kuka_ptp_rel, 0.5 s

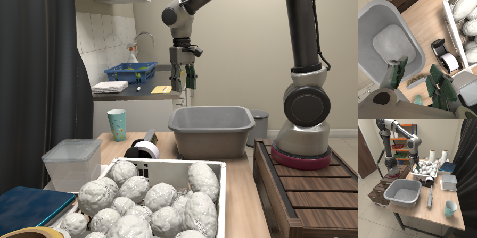R joints 14 4 115 0 61 36, 651 -246 317, 0 0 -100, 75 66 0, 56. Camera 552 746 527, 12 -94 -33, -99 -11 -5

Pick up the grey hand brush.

PTP_REL {A1 -3.38, A2 16.45, A3 -13.88, A4 -0.27, A5 -2.24, A6 19.21}
